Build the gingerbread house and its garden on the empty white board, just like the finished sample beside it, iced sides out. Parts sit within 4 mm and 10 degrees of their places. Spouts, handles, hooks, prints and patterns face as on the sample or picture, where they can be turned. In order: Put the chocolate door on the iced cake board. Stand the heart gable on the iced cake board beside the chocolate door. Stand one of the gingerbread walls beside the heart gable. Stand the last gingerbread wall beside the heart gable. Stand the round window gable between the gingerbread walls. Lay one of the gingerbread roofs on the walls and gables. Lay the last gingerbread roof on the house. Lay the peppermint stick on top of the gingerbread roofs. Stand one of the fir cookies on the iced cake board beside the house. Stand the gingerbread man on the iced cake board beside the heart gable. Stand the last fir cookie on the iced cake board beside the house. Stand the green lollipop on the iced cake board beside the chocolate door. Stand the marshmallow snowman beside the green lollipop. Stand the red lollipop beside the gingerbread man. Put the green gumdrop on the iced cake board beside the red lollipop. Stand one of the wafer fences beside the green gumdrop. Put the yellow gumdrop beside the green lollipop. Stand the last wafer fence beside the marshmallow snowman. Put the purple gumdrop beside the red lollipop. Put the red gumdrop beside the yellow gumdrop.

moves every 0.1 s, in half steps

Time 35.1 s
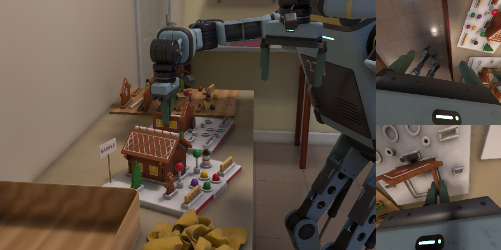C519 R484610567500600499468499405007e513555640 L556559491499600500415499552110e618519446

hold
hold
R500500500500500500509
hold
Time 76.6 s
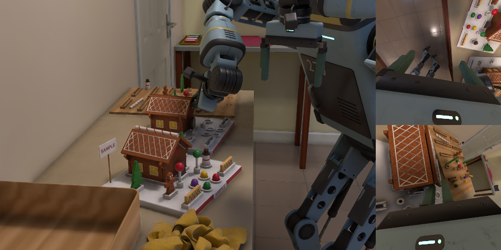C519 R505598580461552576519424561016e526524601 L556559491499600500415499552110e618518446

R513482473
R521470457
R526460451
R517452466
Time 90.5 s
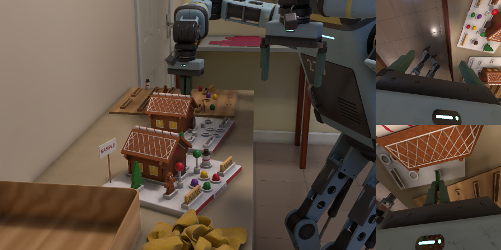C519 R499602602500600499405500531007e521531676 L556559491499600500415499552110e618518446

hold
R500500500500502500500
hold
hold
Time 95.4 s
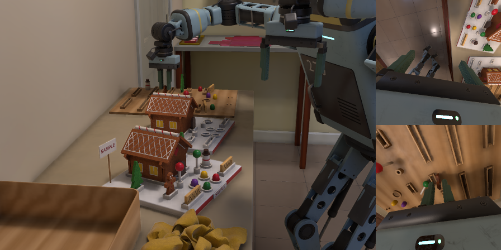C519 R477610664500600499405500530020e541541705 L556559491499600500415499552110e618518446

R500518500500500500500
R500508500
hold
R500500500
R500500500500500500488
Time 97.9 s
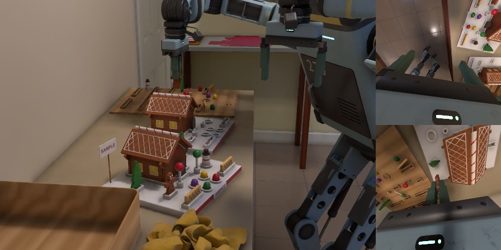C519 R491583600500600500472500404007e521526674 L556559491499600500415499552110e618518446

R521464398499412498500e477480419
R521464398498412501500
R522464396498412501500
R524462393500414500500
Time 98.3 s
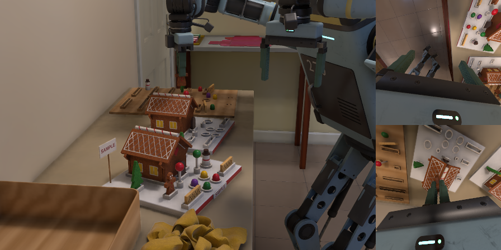C519 R496576577500600499536499407007e517523656 L556559491499600500415499552110e618518446

R525466391500414500500
R523482392500422500500e499494401
R522504400500432500500e503500408
R516536425500440500500
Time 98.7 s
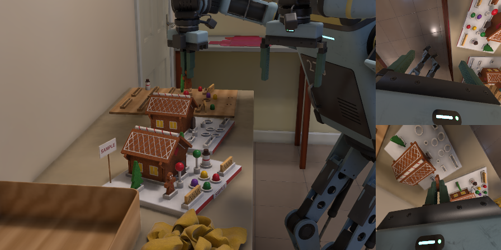C519 R502574555501600500580499440007e516522634 L556559491499600500415499552110e618518446

R510568449498448501500
R505594474498456501500
R502612491498462501500
R499608498500476500500
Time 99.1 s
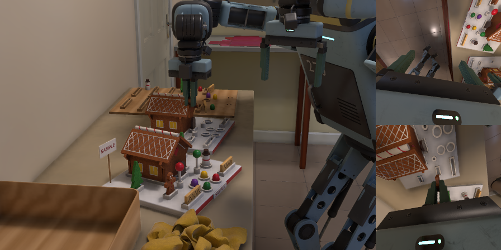C519 R503594550501600499595499467007e514533628 L556559491499600500415499552110e618519446

R500590500
R500564500
R501540502
R500518500
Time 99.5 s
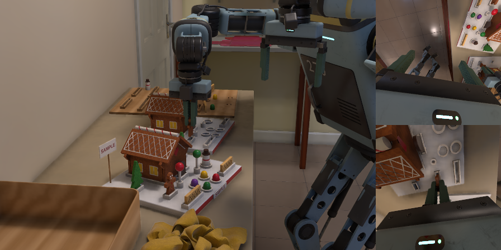C519 R503607550501600499595499469007e514541627 L556559491499600500415499552110e618519446

hold
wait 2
R498502501
R498504501
R501508502
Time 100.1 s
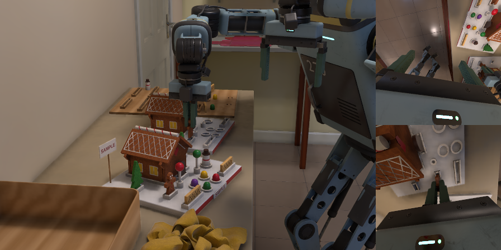C519 R503607550501600499595499468007e514541627 L556559491499600500415499552110e618519446

R500512500
R500514500e501502502
R500514500
R500512500
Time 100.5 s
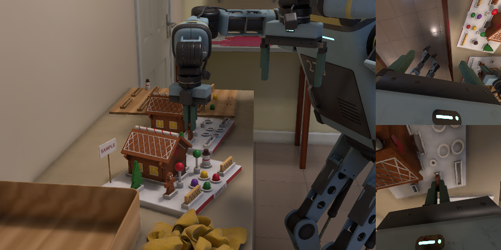C519 R503610550501600499595499468007e514542627 L556559491499600500415499552110e618519446

R500510500
hold
hold
R500500500500500500509
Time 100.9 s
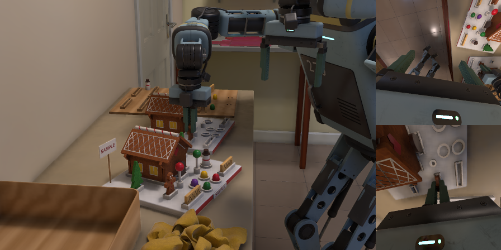C519 R503611550501600499595499468007e514543627 L556559491499600500415499552110e618519446

hold
hold
hold
R500498500
R500482500
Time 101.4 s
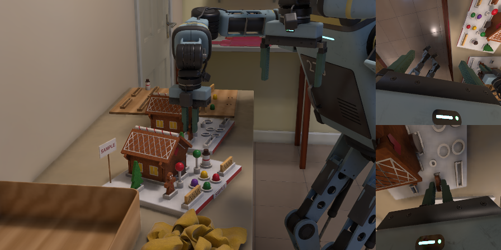C519 R503611550501600499595499468016e514543627 L556559491499600500415499552110e618519446

R500462500
R500436500
R501418502500506500500
R499412511500528500500
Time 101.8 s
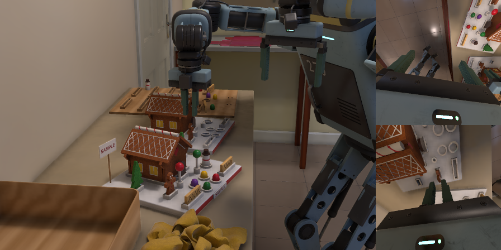C519 R503596551501600499594499465016e514536628 L556559491499600500415499552110e618519446

R498422523500550500504e503454526
R497442549500566500500e502458549
R497464570500576500500e501466568
R496482580499582498500
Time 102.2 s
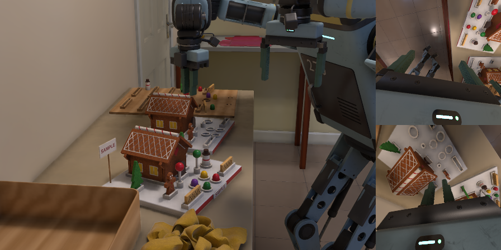C519 R502585562500600499565499424020e514528637 L556559491499600500415499552110e618518446

R495494578499584498500
R495500576500586500500
R496502572502586499500
R497502570501586498500e512488563
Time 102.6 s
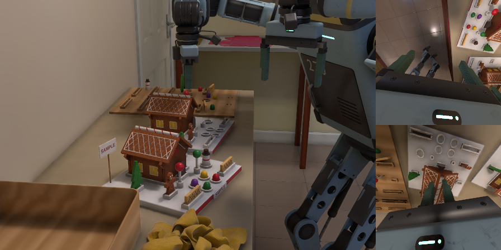C519 R501585578501600499507499400020e515526654 L556559491499600500415499552110e618518446

R496502566500586500500
R496502566500586500500
R495502564500586500500
R497504561500586500500
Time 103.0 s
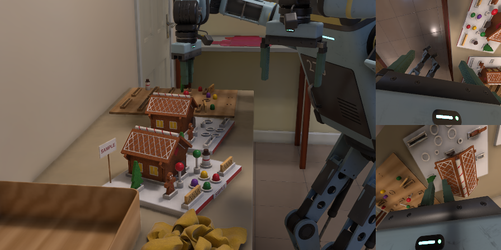C519 R500585592500600499446499416020e519525667 L556559491499600500415499552110e618518446

R496504559500586500500e520494548
R496502559501586498500
R496502559501586498500
R497504557500586500500
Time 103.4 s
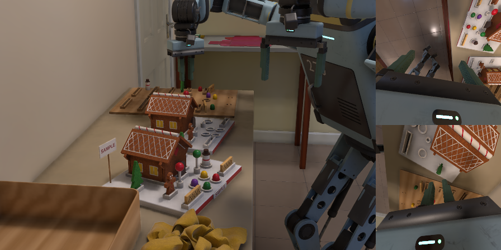C519 R499586605501600499406500465020e523525678 L556559491499600500415499552110e618518446

R497502557500586500500
R496502557500586500500e528498546
R496502557502586499500
R497502557502586499500
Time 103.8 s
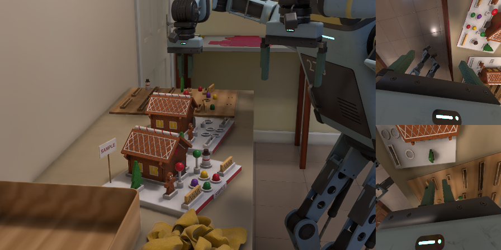C519 R498586617500600499404500528020e529525687 L556559491499600500415499552110e618518446

R497504557500586500500
R497504557500586500500
R496502557500586500500e529508535
R496502557500586500500e531506535
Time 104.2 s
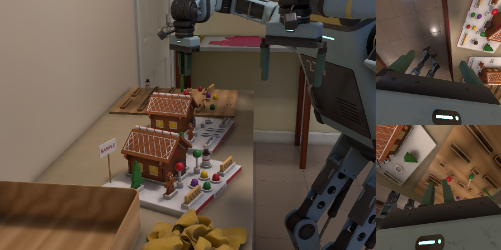C519 R497587630500600499439501580020e535528696 L556559491499600500415499552110e618519446

R497502557502586499500e531512537
R496502559502586499500e530514533
R496504559500586500500e533516534
R497504561500586500500e532518531
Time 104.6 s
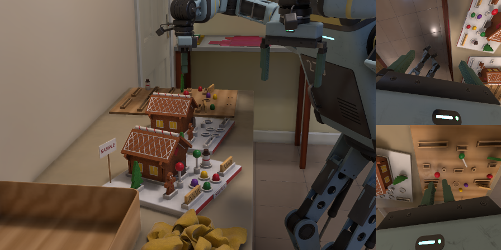C519 R496587642499600499499501600020e542531704 L556559491499600500415499552110e618519446

R497502561500586500500
R497504563500586500500
R495502564500586500500
R496504568501586498500
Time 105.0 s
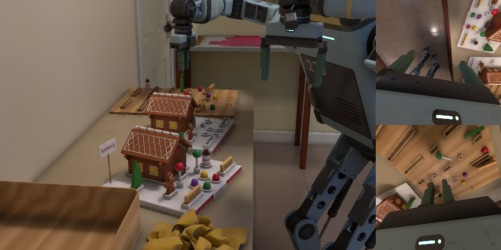C519 R495588656499600499559501581020e550536711 L556559491499600500415499552110e618519446

R495504570501584498500
R494502574500584500500
R495502578500586500500
R496504582502586499500
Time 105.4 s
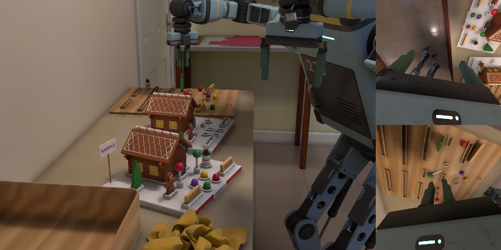C519 R494588672500600499596501530020e557541716 L556559491499600500415499552110e618519446

R496506587502582499500
R495510585500572500500
R496512574500560500500
R498516551502538499500
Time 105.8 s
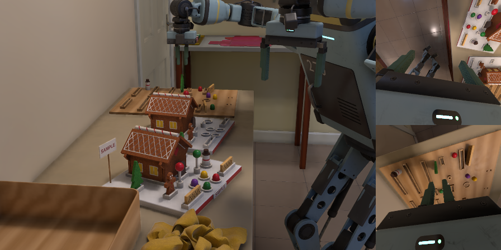C519 R493591689499600499598500480020e564545719 L556559491499600500415499552110e618519446

R499520527502518499500
R499514511
hold
hold
hold
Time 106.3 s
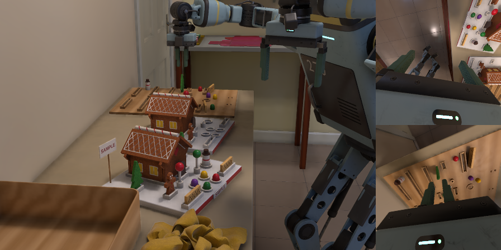C519 R492593692500600500597500476020e565546719 L556559491499600500415499552110e618518446

R499512498
R497526497501502502500
R497540497
R499546498500502500500
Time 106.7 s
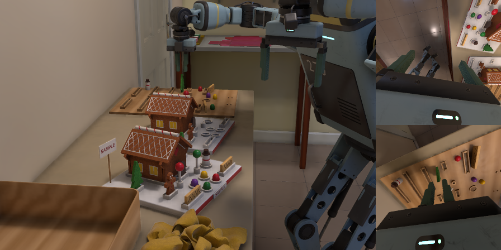C519 R492599691499600500597501475020e565547719 L556559491499600500415499552110e618518446

R500546500
R500540500
R500530500
R500518500
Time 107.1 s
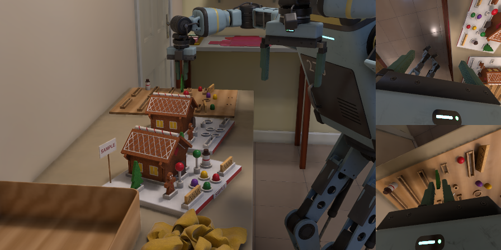C519 R492607691499600500597501475020e565547719 L556559491499600500415499552110e618518446

R500508500
hold
hold
R500500500500500500488
hold
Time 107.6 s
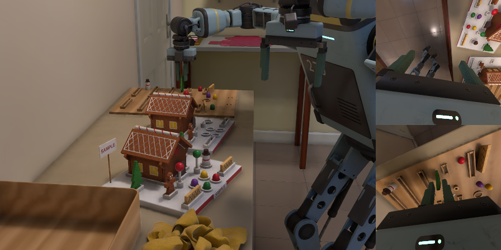C519 R492607691499600500597501475013e565547719 L556559491499600500415499552110e618518446

hold
hold
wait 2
R500484500
R499468496
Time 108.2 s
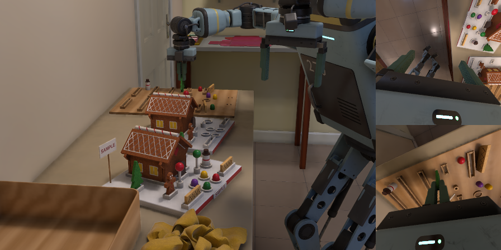C519 R492606691499600500597501475007e565547719 L556559491499600500415499552110e618519446

R493464481
R485468463
R473470433
R464470410e437466468
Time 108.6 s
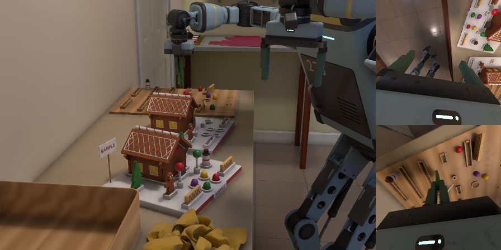C519 R489599683499600500597501475007e559544717 L556559491499600500415499552110e618518446

R460468397500502500500e428454458 Le501496502
R459468393
R459468393
R461466391500502500500
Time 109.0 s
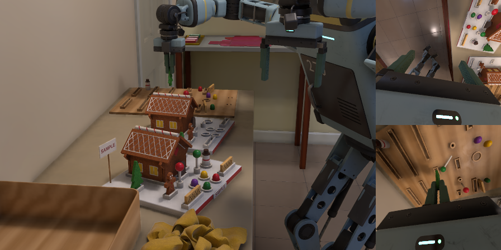C519 R481593660499600500596501474007e544535706 L556559491499600500415499552110e618518446

R462468390
R466468389
R473468389e447464424
R478466388498502501500e452464420
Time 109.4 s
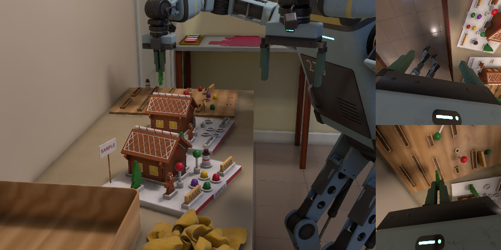C519 R474586636500600500596500473007e530528690 L556559491499600500415499552110e618518446

R485464388
R491468386500502500500
R496466385
R503468385500502500500
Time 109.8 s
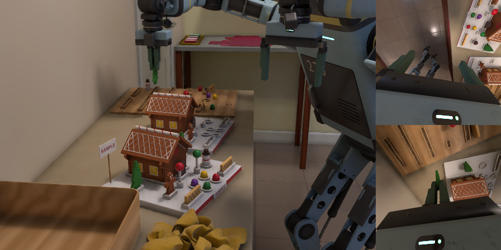C519 R472579612500600500596500472007e521522672 L556559491499600500415499552110e618518446

R507466386
R513468386498502501500
R518468387e491476409
R520470388500502500500
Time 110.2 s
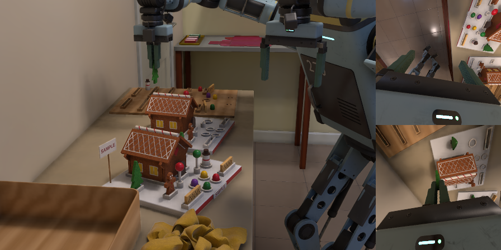C519 R475572587501600500595499470007e518518652 L556559491499600500415499552110e618518446

R522470388
R522478388
R520494395e512494405
R517518408498502501500e514494411
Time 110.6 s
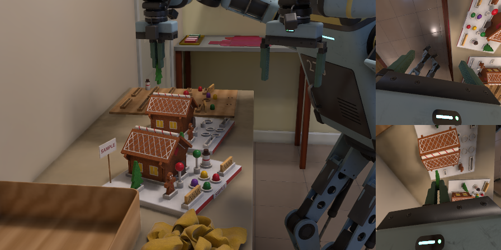C519 R480568563501600500595499470007e519515630 L556559491499600500415499552110e618518446

R514548432e513500436
R508574456e506510457
R502600479e501518473
R500608494e494526485
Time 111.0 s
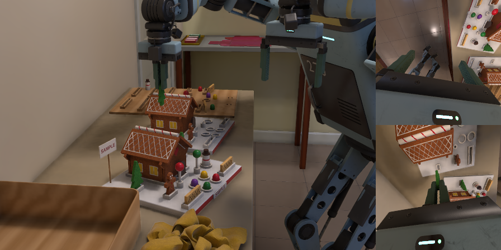C519 R482583553501600500595499469007e520517619 L556559491499600500415499552110e618518446

R500600500e493530490
R501586502e493528491
R500558500
R500536500
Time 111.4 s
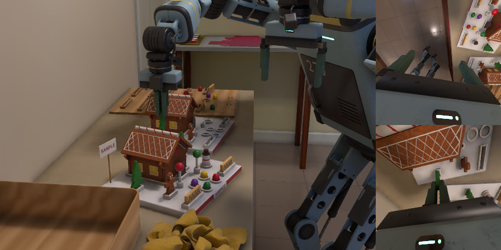C519 R482601553501600499595499469007e519523617 L556559491499600500415499552110e618518446

R498514501
hold
R500500500
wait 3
R501502502
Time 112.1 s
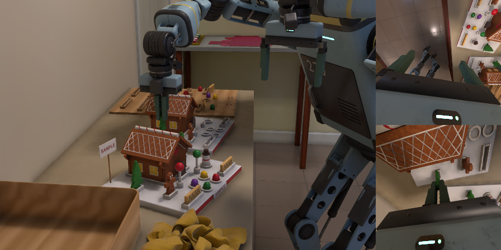C519 R482603553501600499595499469007e519524617 L556559491499600500415499552110e618518446

R502506501502502501500e503496497
R501510502e504496493
R502510499500500500500
R500512500
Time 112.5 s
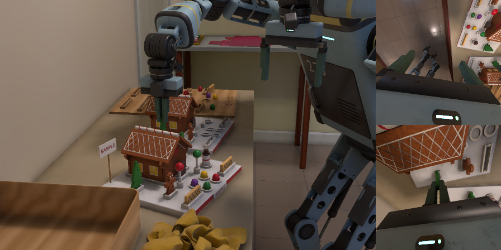C519 R483605553500600500595500468007e519524616 L556559491499600500415499552110e618518446

R501516502
R500512500
R500508500
hold
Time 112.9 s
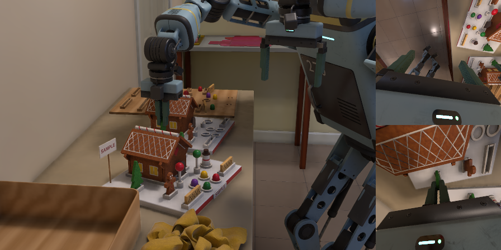C519 R483608553501600500595499468007e519525616 L556559491499600500415499552110e618518446

hold
hold
R500500500500500500509
hold
hold
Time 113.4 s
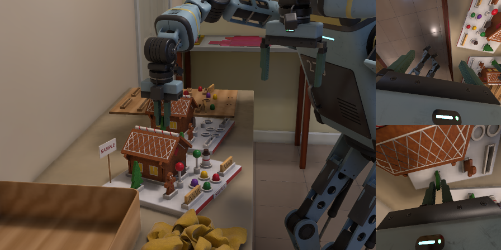C519 R483608553501600500595499468016e519525616 L556559491499600500415499552110e618518446

hold
R500492500
R500476500
R500450500
